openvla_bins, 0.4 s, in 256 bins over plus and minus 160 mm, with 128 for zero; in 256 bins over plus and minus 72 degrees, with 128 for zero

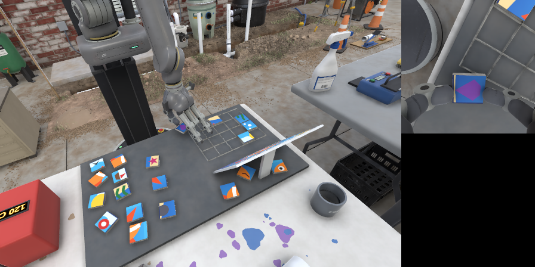R -73 -29 824, 10 74 67, 78 36 -51, 39, tips 0 -32 158, 30 115 165, 0 30 160, -30 115 165. Base. Camera 590, -8 -72 -69

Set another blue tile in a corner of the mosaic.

156 122 141 132 156 154 41 128 128 128 128 128 128 128 128 128 128 128 128 128 128 128
